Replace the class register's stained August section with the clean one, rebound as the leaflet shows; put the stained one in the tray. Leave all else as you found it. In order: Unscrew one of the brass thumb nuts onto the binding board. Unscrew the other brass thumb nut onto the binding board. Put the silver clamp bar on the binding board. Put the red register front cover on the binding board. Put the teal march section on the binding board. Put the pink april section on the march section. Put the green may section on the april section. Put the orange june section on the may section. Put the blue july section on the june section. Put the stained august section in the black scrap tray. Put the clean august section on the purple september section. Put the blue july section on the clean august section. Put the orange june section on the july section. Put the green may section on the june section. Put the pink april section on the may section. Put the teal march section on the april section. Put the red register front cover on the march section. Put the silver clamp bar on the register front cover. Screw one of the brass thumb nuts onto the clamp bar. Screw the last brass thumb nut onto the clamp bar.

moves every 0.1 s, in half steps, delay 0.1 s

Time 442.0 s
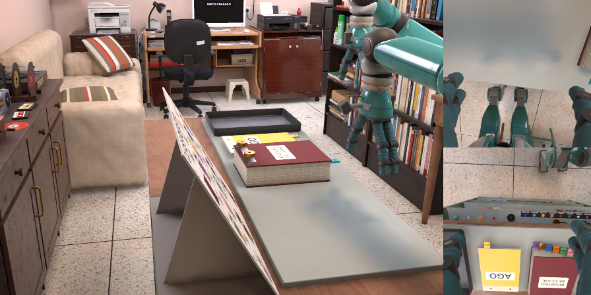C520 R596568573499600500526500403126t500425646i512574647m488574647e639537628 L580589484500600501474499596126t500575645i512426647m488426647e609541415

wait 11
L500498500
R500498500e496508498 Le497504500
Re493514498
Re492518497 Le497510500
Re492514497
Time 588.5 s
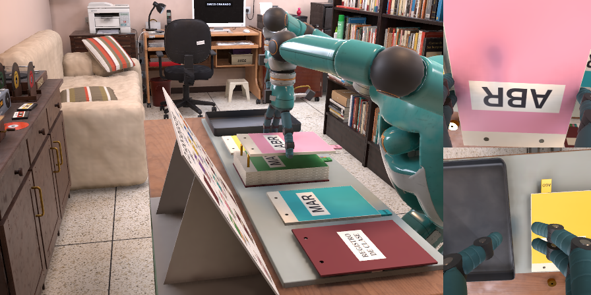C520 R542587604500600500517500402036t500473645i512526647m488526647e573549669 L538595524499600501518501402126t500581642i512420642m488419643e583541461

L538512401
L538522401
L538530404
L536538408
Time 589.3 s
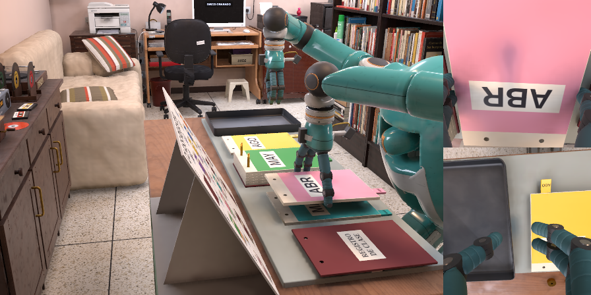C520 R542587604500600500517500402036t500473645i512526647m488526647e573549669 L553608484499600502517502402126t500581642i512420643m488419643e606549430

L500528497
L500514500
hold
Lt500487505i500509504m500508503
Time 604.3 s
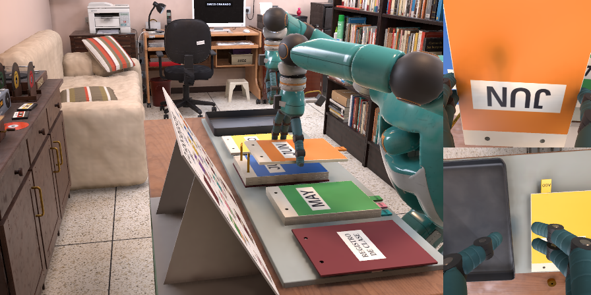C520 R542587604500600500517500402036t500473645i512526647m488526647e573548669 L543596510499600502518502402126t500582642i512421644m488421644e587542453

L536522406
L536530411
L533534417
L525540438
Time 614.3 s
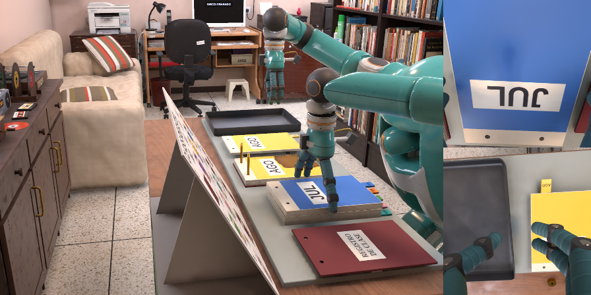C520 R542587604500600500517500402036t500473645i512526647m488526647e573549669 L553609482500600501518501402126t500592635i512410636m488410636e606549430

Rt500484503i500516502m500515502
Rt500457500i500540500m500540500
Rt500438486i500560490m500560490
Rt500445479i500557482m500557482
Rt500466481i500539482m500539481
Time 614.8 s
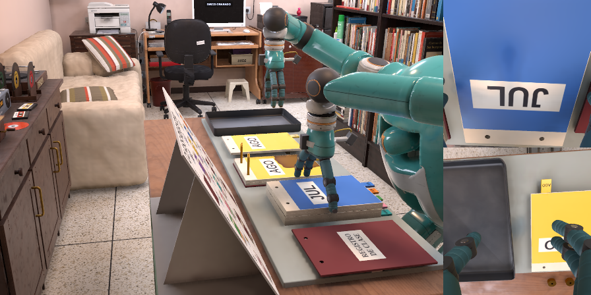C520 R542587604500600500517500402090t500445648i512552649m488552649e573549669 L553609482500600501518501402126t500592635i512410636m488410636e606549430

Rt500484489i500520487m500520487
hold
Rt500493493
Rt500498497
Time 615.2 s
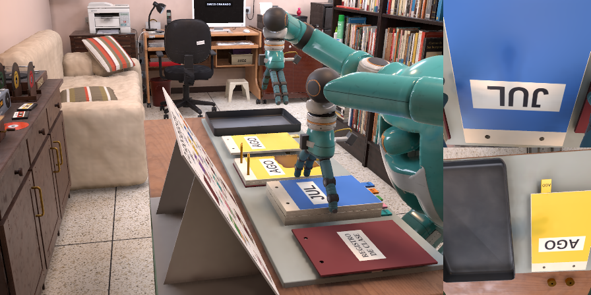C520 R542587604500600500517500402126t500401630i512600630m488601630e573549669 L553609482500600501518501402126t500592635i512410636m488410636e606549430

R499502490t500508507i500494504m500491506 L500492500
R499508472t500510509m500488507 L500480500
R496514447t500505504i500494503m500495503 L502466490
R494520425t500504504i500495503m500496502 L510460472
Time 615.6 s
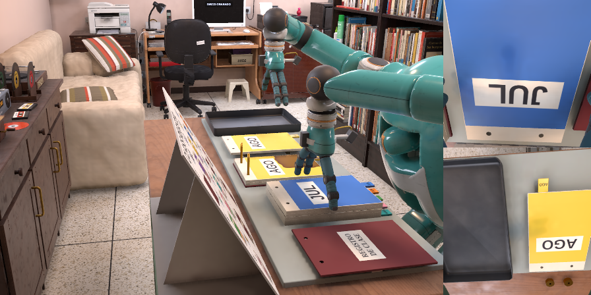C520 R542588602500600500517500402126t500404631i512597632m488595634e571549668 L553607482500600501518501402126t500592635i512410636m488410636e606549430

R494524406t500502502i500495503m500498501 L518458454
R493526396t500508505i500496503m500495503 L526462439
R493528393t500501501m500498501e435506413 L529468436499500499500
R493528393i500499500e444504411 L527474441
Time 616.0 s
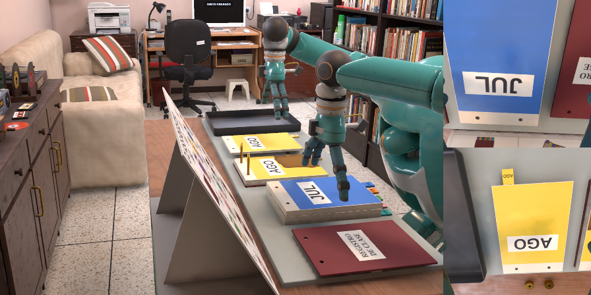C520 R540593582500600501517501402126t500409635i512592635m488591636e556551653 L557598473500600501518501402126t500592635i512410636m488410636e614546426

R493528393e448510404 L521480454499502499500
R493528393e456512400 L513486467
R493528393t500500499e464512400 L508492479
R491526392e473512401
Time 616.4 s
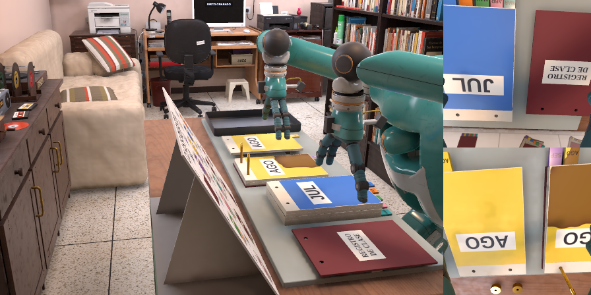C520 R538599559500600501517501401126t500408635i512590636m488590636e544553632 L561594463500600500517500401126t500592635i512410636m488410636e623546422

R493528396e481510401 L501500499
R494528406
R494526425
R497524449
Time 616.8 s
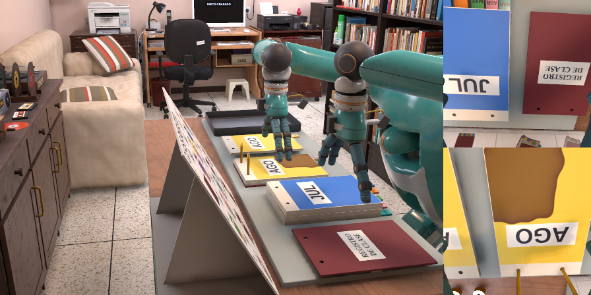C520 R536605536500600501517501401126t500408634i512590635m488590636e539555610 L562593462500600500517500401126t500592635i512410636m488410636e624546422

R499518472
R499508490
hold
hold
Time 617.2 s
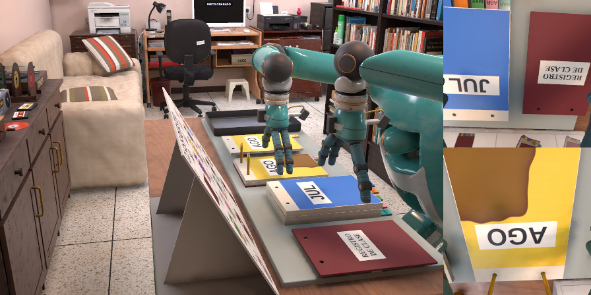C520 R536609529500600500517500401126t500408634i512590635m488590636e539558603 L562593462500600500517500401126t500592635i512410636m488410636e624546422

hold
R500500500
R500502500
R501510501500502500500
R501520501
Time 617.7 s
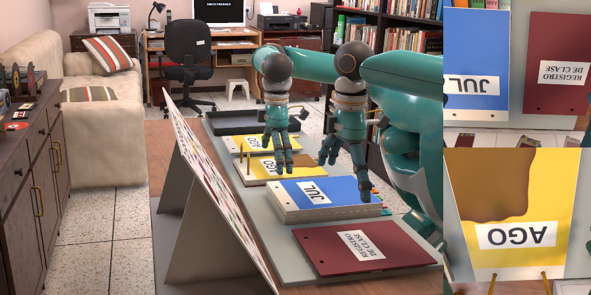C520 R536609529500600500517500401126t500408634i512590635m488590636e539558603 L562593462500600500517500401126t500592635i512410636m488410636e624546422

R500524500
R500522500
R501514501
hold
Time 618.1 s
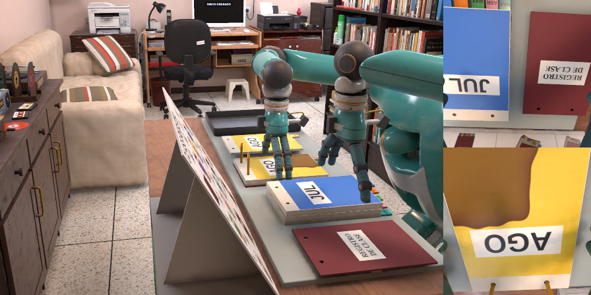C520 R536613529500600500516500401126t500408634i512590635m488590636e539560604 L562593462500600500517500401126t500592635i512410636m488410636e624546422

R500500500
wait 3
Rt500508506i500493506m500492506
Rt500511508i500490508m500489508
Rt500511508i500489508m500488508
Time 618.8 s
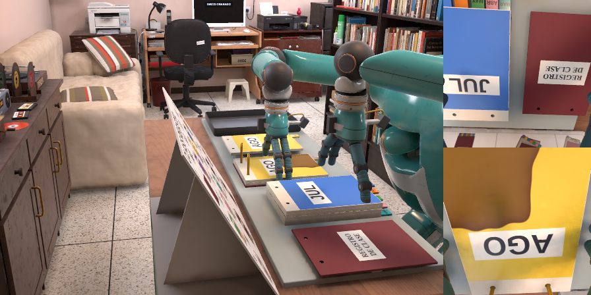C520 R536614529500600500516500401126t500412637i512588638m488587639e538560604 L562593462500600500517500401126t500592635i512410636m488410636e624546422

Rt500512506i500487507m500488506
Rt500503501i500496501m500497501
R500502500t500507503i500495502m500494502
Rt500513505i500491503m500490504
hold
Rt500514505i500490504m500489504
hold
R500500500500502500500
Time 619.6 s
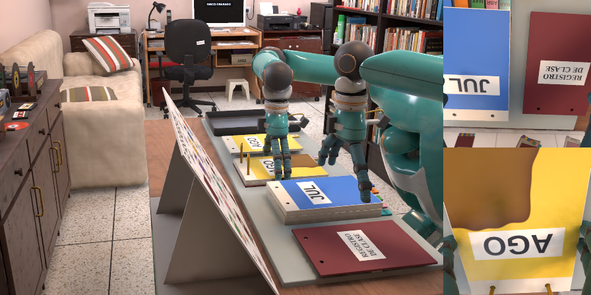C520 R536614529500600500516500401126t500419642i512580643m488580643e538560604 L562593462500600500517500401126t500592635i512410636m488410636e624546422

R500496497500504500500
R499488496500504500500
R500476497
R501464499
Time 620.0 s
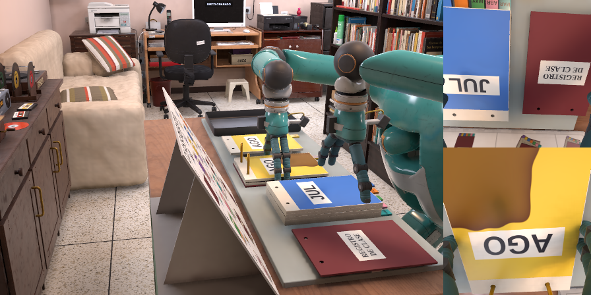C520 R536612528500600500514500401126t500419642i512580643m488580643e539560603 L562593462500600500517500401126t500592635i512410636m488410636e624546422

R501454499
R500448500
R500448500
R501454499t500513505i500487505m500489505e507470496
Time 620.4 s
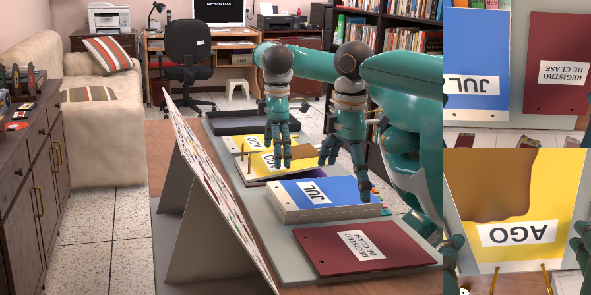C520 R536602528500600500514500401126t500428645i512574646m488572646e539556603 L562593462500600500517500401126t500592635i512410636m488410636e624546422

R499464499t500509504i500490504m500491504
R499476499t500491498i500503500m500504500
R500488500t500490497m500507498
hold
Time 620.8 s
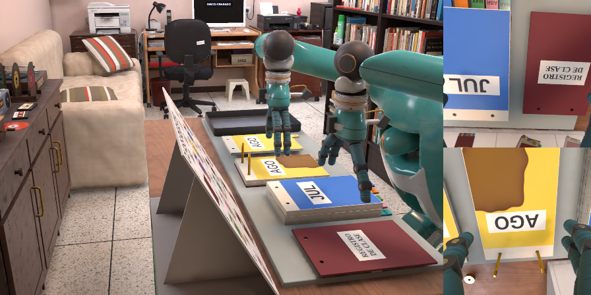C520 R536595528500600500514500401121t500431648i512568648m488568649e540551602 L562593462500600500517500401126t500592635i512410636m488410636e624546422

hold
R500500500t500497499i500503499m500503499 L500500500
Rt500489494i500511494m500511494
Rt500483489i500518489m500518489
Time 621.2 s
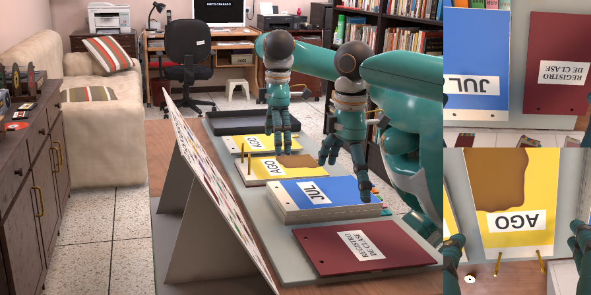C520 R536595528500600500514500401126t500424645i512574647m488574647e541551602 L562593462500600500517500401126t500592635i512410636m488410636e624546422

Ri500515490
hold
hold
hold
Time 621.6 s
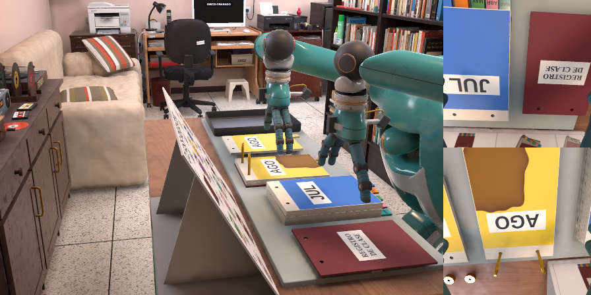C520 R536595528500600500514500401126t500409635i512590637m488590637e541551602 L562593462500600500517500401126t500592635i512410636m488410636e624546422

hold
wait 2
R497514500
R494530500
R493546501
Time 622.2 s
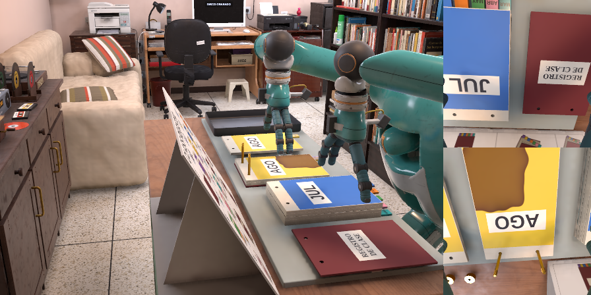C520 R536596528500600500514500401126t500408634i512591636m488591636e540551602 L562593462500600500517500401126t500592635i512410636m488410636e623546422

R492552500
R493546498
R496532498
R500516500
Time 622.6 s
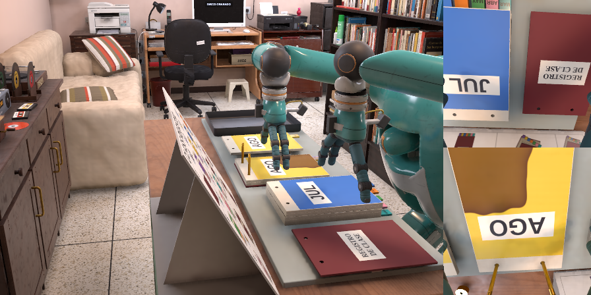C520 R534606528500600500514500401126t500408634i512591636m488591636e539557602 L562593462500600500517500401126t500592635i512410636m488410636e623546422

hold
R499500501
hold
hold
hold
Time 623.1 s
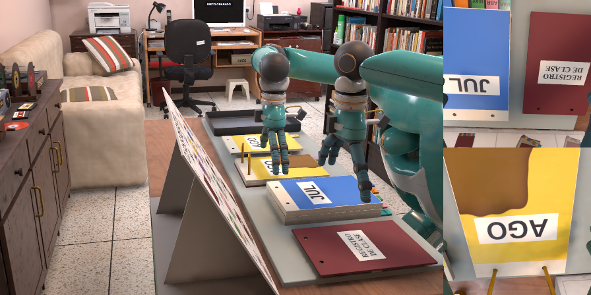C520 R534608528500600500514500401126t500408634i512591636m488591636e539558603 L562593462500600500517500401126t500592635i512410636m488410636e623546422

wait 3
R503510500500498500500
R506522500500496500500
R504526502
R503522500
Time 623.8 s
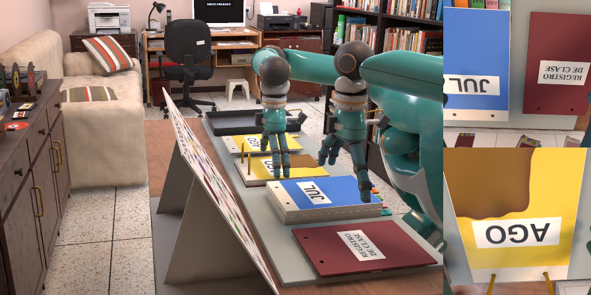C520 R535611528500600500516500401126t500408634i512591636m488591636e539559603 L562593462500600500517500401126t500592635i512410636m488410636e624546422

R500514500
hold
R500500500
hold
Rt500503503i500495504m500495504
Rt500511508i500487509m500487509
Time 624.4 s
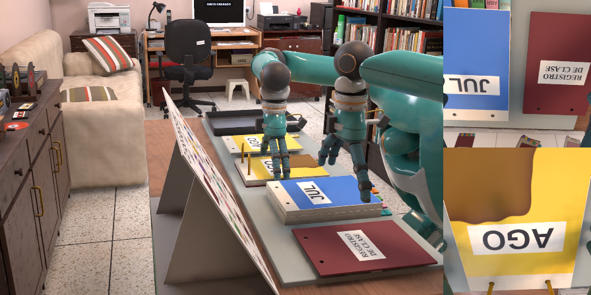C520 R535614528500600500516500401126t500408634i512591636m488591636e538561603 L562593462500600500517500401126t500592635i512410636m488410636e623546422

Rt500512508i500487508m500486508
Rt500513508i500487507m500487507
Rt500505503i500498501m500498501
Rt500504501i500496502m500495502
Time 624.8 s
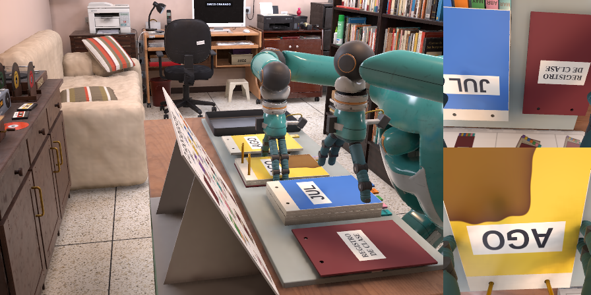C520 R535614528500600500516500401126t500418642i512580643m488580643e538561603 L562593462500600500517500401126t500592635i512410636m488410636e624546422

Rt500509503i500492503m500491503
Rt500512505i500488505m500488505
hold
Rt500513506m500488505
Rt500513505
R499498501i500489504
R500494500
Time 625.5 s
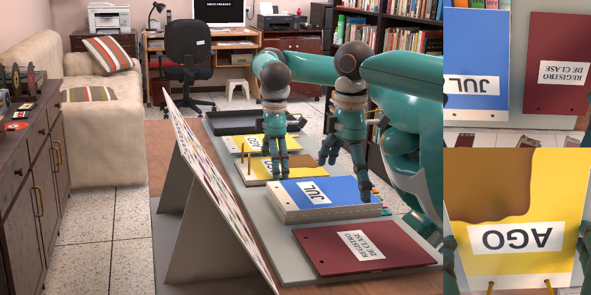C520 R535613528500600500516500401126t500418642i512580644m488580643e538561603 L562593462500600500517500401126t500592635i512410636m488410636e624546422

R500482500
R500468500e503478497
R500456500e506470497
R500452500
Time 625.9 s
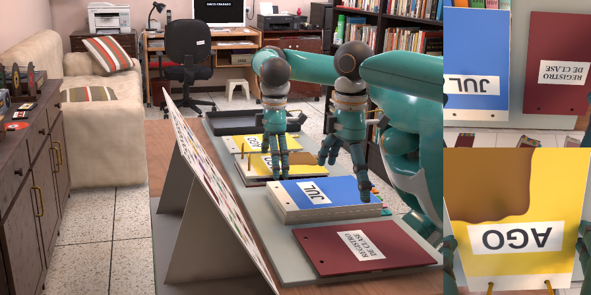C520 R535610528500600500516500401126t500418642i512579644m488579644e539559603 L562593462500600500517500401126t500592635i512410636m488410636e623546422

R499450499
R499456499
R500458500
R500466500
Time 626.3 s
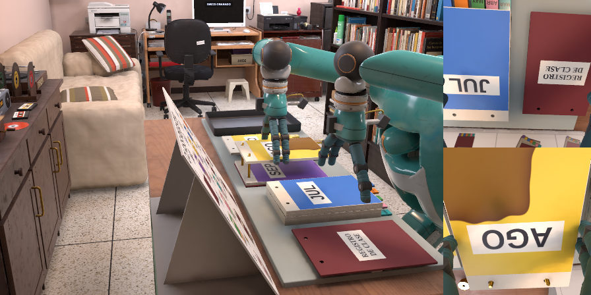C520 R535600528500600500516500401126t500418641i512579644m488579644e540553602 L562593462500600500517500401126t500592635i512410636m488410636e624546422

R500480500
hold
Rt500513505i500489504m500487505
Rt500509503
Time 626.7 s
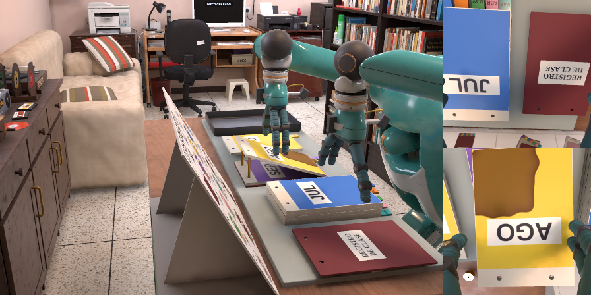C520 R535595528500600500516500401126t500427645i512571647m488572647e540551602 L562593462500600500517500401126t500592635i512410636m488410636e624546422

Rt500493498i500504499m500505498
Rt500491497i500508497m500509497
hold
R500500500t500493497i500508497m500508497
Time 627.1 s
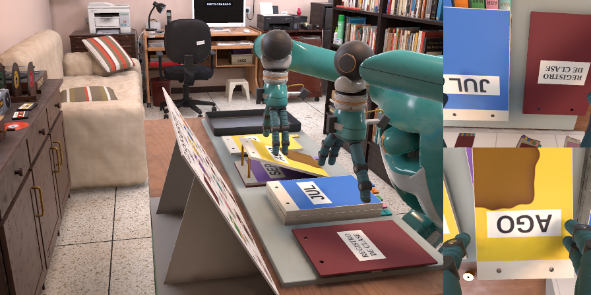C520 R535595528500600500516500401124t500429646i512569648m488569648e540551602 L562593462500600500517500401126t500592635i512410636m488410636e624546422

Rt500486492i500515492m500514492
Rt500483490i500517490m500517490
Rm500513491
Ri500507495
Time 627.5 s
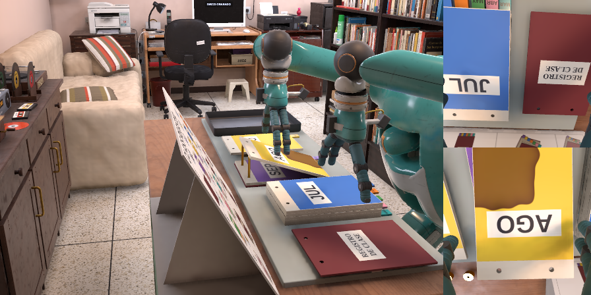C520 R535595528500600500516500401126t500415639i512583641m488583641e540551602 L562593462500600500517500401126t500592635i512410636m488410636e624546422

hold
hold
hold
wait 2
R500514500
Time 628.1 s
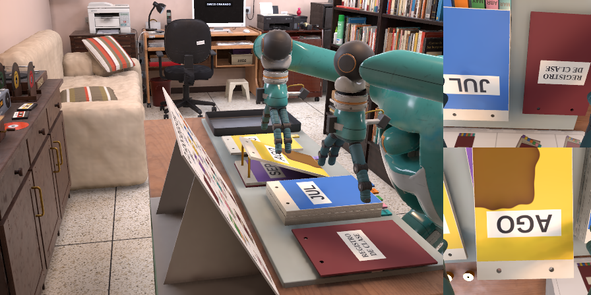C520 R535595528500600500516500401126t500408635i512590636m488590636e540551602 L562593462500600500517500401126t500592635i512410636m488410636e624546422

R500530500
R499544501
R499552501
R500546500500502500500
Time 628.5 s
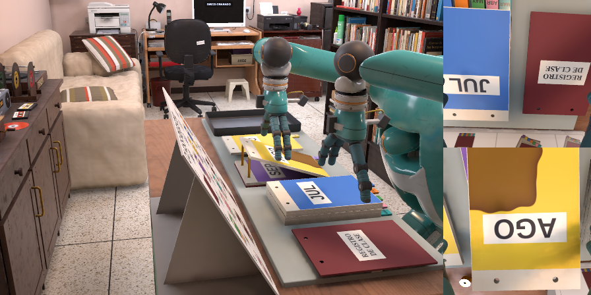C520 R535601528500600500516500401126t500408635i512590636m488590636e540554602 L562593462500600500517500401126t500592635i512410636m488410636e624546422

R500534500
R500516500
Rm500499501
hold
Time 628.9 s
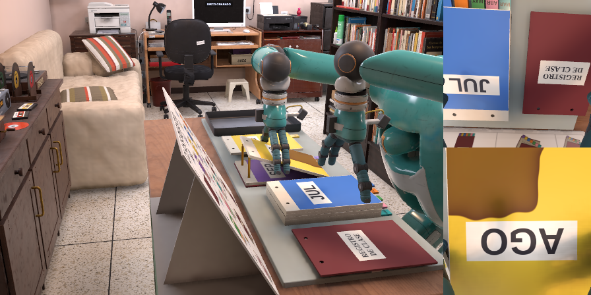C520 R535608528500600500515500401126t500408635i512590636m488591635e539558603 L562593462500600500517500401126t500592635i512410636m488410636e624546422

Rm500498502
hold
R504500502500500506500
R510500502499502511500m500497502
R516498499496502517500
R520494498496502522500
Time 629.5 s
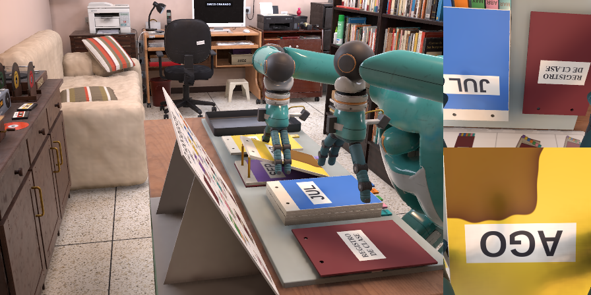C520 R536608528496600499515500401126t500408635i512590636m488591636e539558603 L562593462500600500517500401126t500592635i512410636m488410636e624546422

R523492498496504525500m500499500e506474500
R526494499497504527500m500501499
R521496500497504524500
R517496498498502518500
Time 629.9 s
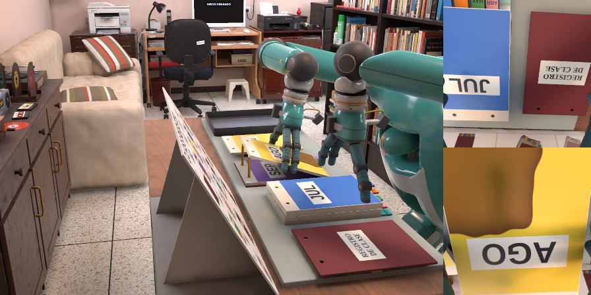C520 R540607528477597497512500401126t500408635i512590636m488589637e540553603 L562593462500600500517500401126t500592635i512410636m488410636e623546422

R510498499498502510500
R503500500500500503500
hold
hold
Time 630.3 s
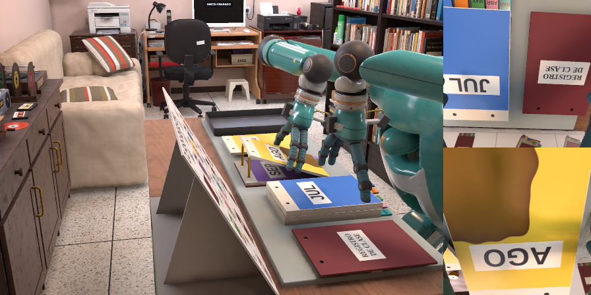C520 R542607528469595496511500401126t500408635i512590636m488590636e540552602 L562593462500600500517500401126t500592635i512410636m488410636e623546422

Rt500506504i500496503m500496503
Rt500514509i500488508m500488508
Rm500488508
Rt500512506i500489507m500488507
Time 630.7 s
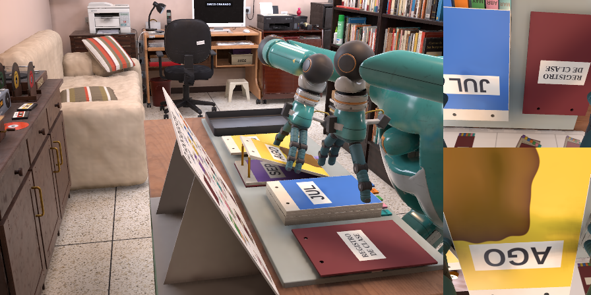C520 R542607528469595496511500401126t500414639i512586639m488586639e540552602 L562593462500600500517500401126t500592635i512410636m488410636e623546422

Rt500499499i500501499m500500499
Rt500503501i500499500m500498500
Rt500506503i500497501m500496502
Ri500496502
Rt500507503m500495503
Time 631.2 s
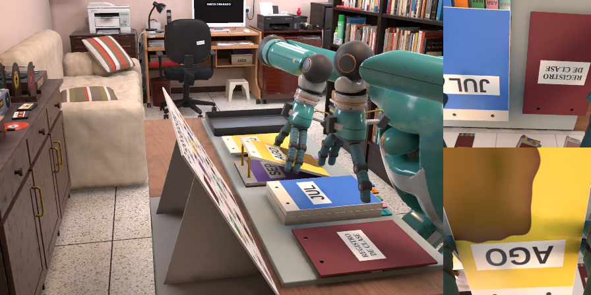C520 R542607528469595496511500401126t500418641i512582641m488582641e540552602 L562593462500600500517500401126t500592635i512410636m488410636e623546422

Rt500507503i500495502m500493503
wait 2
R500498500
R500488500500500497500
R500478500502500493500
R500476500501500489500
R499476499501502486500
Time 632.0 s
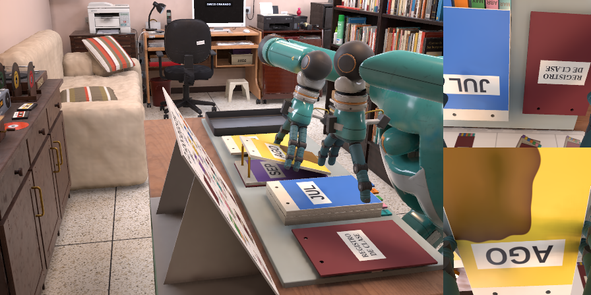C520 R542604528471596497511500401126t500419642i512581642m488582642e540551602 L562593462500600500517500401126t500592635i512410636m488410636e623546422

R497478500502502485500
R499480499502500485500
R500480500502500485500
R500482500502500485500
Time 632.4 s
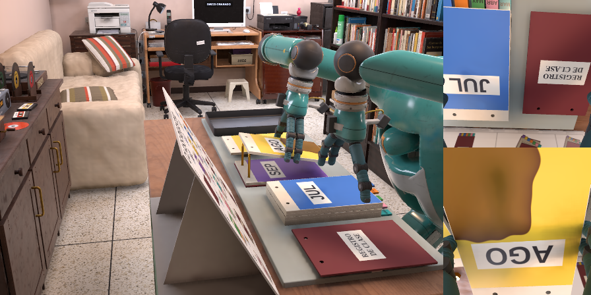C520 R542600528482598498511500401126t500419642i512581642m488582642e541550603 L562593462500600500517500401126t500592635i512410636m488410636e623546422

R499480499502500485500
R499480499502500485500
R500482500501500486500
R500486500501500489500
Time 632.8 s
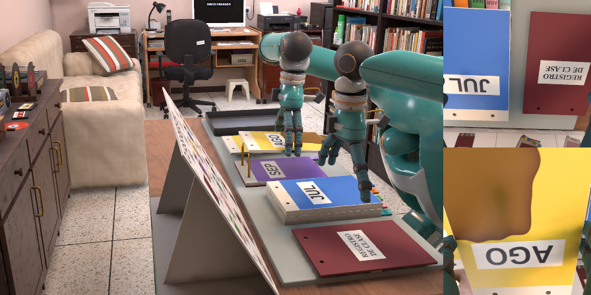C520 R542596528494600500511500401126t500419642i512581642m488582642e541550602 L562593462500600500517500401126t500592635i512410636m488410636e623546422

R500492500502500493500
R500496500500500497500
hold
hold
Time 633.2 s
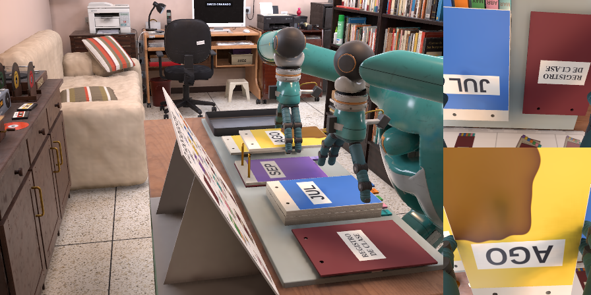C520 R542594528500600500511500401126t500419642i512581642m488582642e541550601 L562593462500600500517500401126t500592635i512410636m488410636e623546422

R498500518
R494500538
R488498562500498500500e500498559
R486498580e504494580
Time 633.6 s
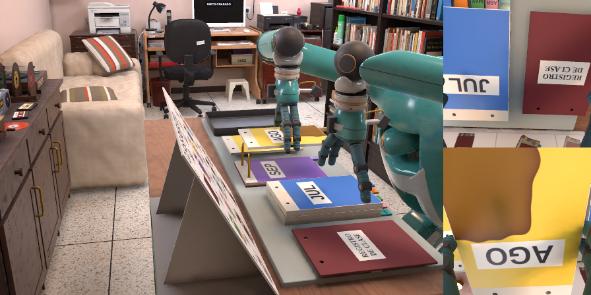C520 R542594532500600500511500401126t500419642i512581642m488582642e540551605 L562593462500600500517500401126t500592635i512410636m488410636e623546422

R485496594
R483498601
R482498602501498499500
R482498602
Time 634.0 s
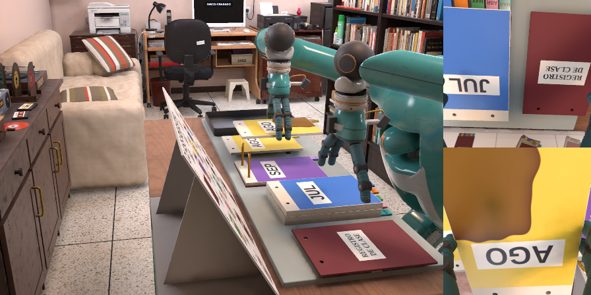C520 R538593551500600499512500401126t500419642i512581642m488582642e543551625 L562593462500600500517500401126t500592635i512410636m488410636e624546422

R482500602
R483504604500498500500
R483508604e551502589
R482512602e557498584
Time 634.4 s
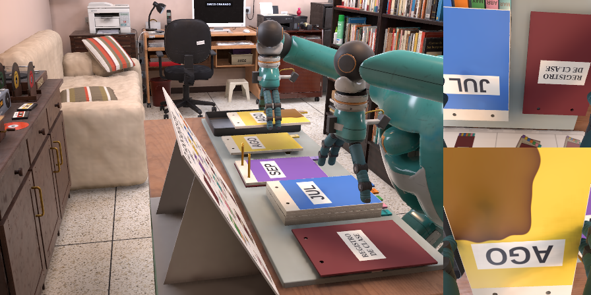C520 R535594574500600500513500401126t500419642i512581642m488582642e550553646 L562593462500600500517500401126t500592635i512410636m488410636e624546422

R482514600503498500500e558500577
R483518601e560498567
R483520601501498499500
R482518602500498500500
